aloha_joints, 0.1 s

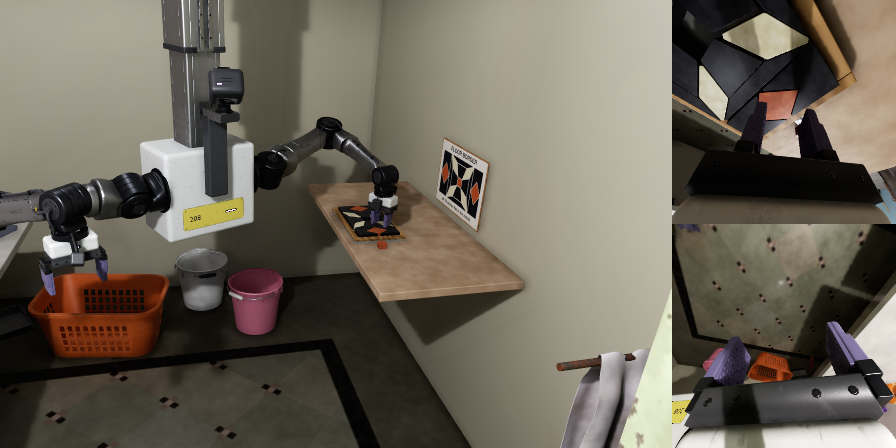R joints 154 84 -135 111 102 -106 26, 379 -493 1046, 0 0 -100, 0 -100 0, 94. L joints 63 115 -78 119 93 -74 106, 244 592 886, 0 1 -100, 98 19 0, 41. Torso joints 223. Base. Camera 1489 -775 1636, -68 62 -39, 66 75 6
[1.108, 2.002, -1.355, 2.078, 1.630, -1.296, 1.850, 0.44, 2.691, 1.468, -2.357, 1.946, 1.783, -1.844, 0.462, 1.00, 0.223, 0.000, 0.000, 0.000]

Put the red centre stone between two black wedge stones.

[1.100, 1.950, -1.322, 2.090, 1.618, -1.318, 1.743, 0.44, 2.691, 1.468, -2.357, 1.945, 1.783, -1.844, 0.462, 1.00, 0.223, 0.000, 0.000, 0.000]
